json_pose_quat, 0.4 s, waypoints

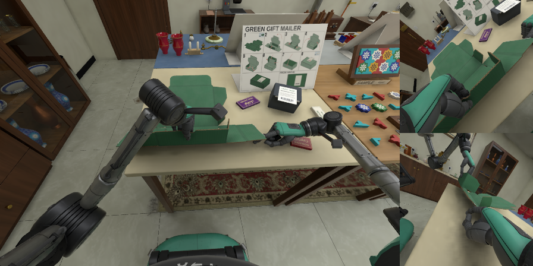R 460 -296 786, -12 47 -88, 29 86 42, 0, tips 33 78 94, 29 110 121, 6 40 64, -10 37 59, -22 38 54. L 435 16 910, -8 0 -100, -98 20 8, 0, tips 16 -40 123, 20 -53 125, 5 -51 123, -12 -47 121, -28 -50 109. Base. Head -3 43. Camera 140 -4 1282, 63 -4 -77, -5 -100 1
{"right": {"position": [0.460, -0.296, 0.786], "rotation": [0.092, -0.127, -0.960, -0.231], "gripper": 0.000, "thumb": [0.033, 0.078, 0.094], "index": [0.029, 0.110, 0.121], "middle": [0.006, 0.040, 0.064], "ring": [-0.010, 0.037, 0.059], "little": [-0.022, 0.038, 0.054]}, "left": {"position": [0.435, 0.016, 0.910], "rotation": [0.031, 0.633, -0.773, -0.029], "gripper": 0.000, "thumb": [0.016, -0.040, 0.123], "index": [0.020, -0.053, 0.125], "middle": [0.005, -0.051, 0.123], "ring": [-0.012, -0.047, 0.121], "little": [-0.028, -0.050, 0.109]}, "base": [0.000, 0.000, 0.000], "head": [-0.052, 0.752]}

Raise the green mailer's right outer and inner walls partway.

{"right": {"position": [0.461, -0.288, 0.790], "rotation": [0.064, -0.119, -0.945, -0.299], "thumb": [0.032, 0.078, 0.095], "ring": [-0.009, 0.038, 0.058]}, "left": {"position": [0.408, 0.016, 0.856], "rotation": [-0.084, 0.633, -0.766, 0.070], "thumb": [0.018, -0.070, 0.108], "index": [0.019, -0.033, 0.115], "middle": [0.005, -0.047, 0.121], "ring": [-0.012, -0.044, 0.119]}, "head": [-0.049, 0.753]}
